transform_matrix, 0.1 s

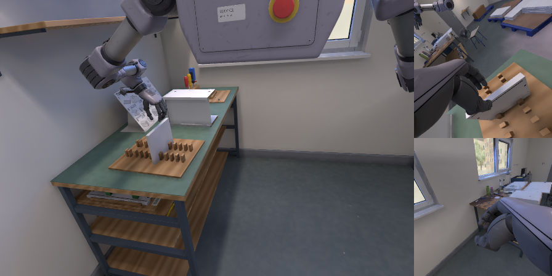R 660 -505 1283, 68 20 -71, 42 -90 15, 24, tips 15 27 124, 22 67 125, 5 66 125, -11 40 66, -27 38 59. L 329 530 1016, 0 0 -100, 7 100 0, 34, tips 15 -22 124, 23 -71 125, 5 -71 125, -13 -71 122, -33 -72 109. Base. Camera -537 -67 1417, 82 33 -47, 31 -94 -11
right matrix: 0.603 0.417 0.680 0.660 0.399 -0.896 0.195 -0.505 0.691 0.153 -0.707 1.283; gripper: 0.024; thumb: 0.015 0.027 0.124; index: 0.022 0.067 0.125; middle: 0.005 0.066 0.125; ring: -0.011 0.040 0.066; little: -0.027 0.038 0.059
left matrix: -0.997 0.074 0.001 0.329 0.074 0.997 0.005 0.530 0.000 0.005 -1.000 1.016; gripper: 0.034; thumb: 0.015 -0.022 0.124; index: 0.023 -0.071 0.125; middle: 0.005 -0.071 0.125; ring: -0.013 -0.071 0.122; little: -0.033 -0.072 0.109
base: 0.000 0.000 0.000

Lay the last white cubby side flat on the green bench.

right gripper: 0.025; index: 0.022 0.066 0.125; middle: 0.005 0.067 0.125
left matrix: -0.997 0.073 0.000 0.329 0.073 0.997 0.005 0.529 0.000 0.005 -1.000 1.008; index: 0.023 -0.071 0.126
